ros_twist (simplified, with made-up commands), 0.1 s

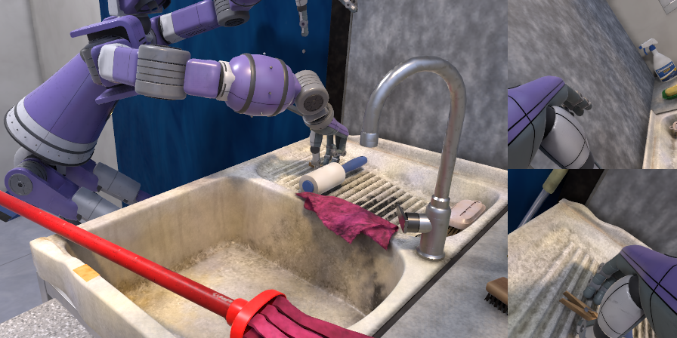R 606 -298 797, -2 2 -100, 71 71 0, 29, tips 15 24 124, 24 68 125, 6 68 125, -10 40 66. L 606 -214 1115, 46 -11 -88, -86 21 -47, 96, tips 15 12 123, 21 -106 124, 4 -106 125, -13 -107 122. Camera 420 -1316 1229, 2 92 -40, 100 -2 1

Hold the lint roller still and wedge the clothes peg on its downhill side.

right_twist: {linear: {x: 0.001, y: 0.000, z: -0.021}, angular: {x: 0.00, y: 0.00, z: 0.00}}
right_gripper: {position: 0.030}
right_thumb: {thumb_x: 0.000, thumb_y: 0.000, thumb_z: 0.000}
right_index: {index_x: 0.000, index_y: 0.000, index_z: 0.000}
right_middle: {middle_x: 0.000, middle_y: 0.012, middle_z: 0.002}
right_ring: {ring_x: 0.000, ring_y: 0.000, ring_z: 0.000}
left_twist: {linear: {x: 0.000, y: 0.000, z: 0.000}, angular: {x: 0.00, y: 0.00, z: 0.00}}
left_gripper: {position: 0.096}
left_thumb: {thumb_x: 0.000, thumb_y: 0.000, thumb_z: 0.000}
left_index: {index_x: 0.000, index_y: 0.000, index_z: 0.000}
left_middle: {middle_x: 0.000, middle_y: 0.000, middle_z: 0.000}
left_ring: {ring_x: 0.000, ring_y: 0.000, ring_z: 0.000}
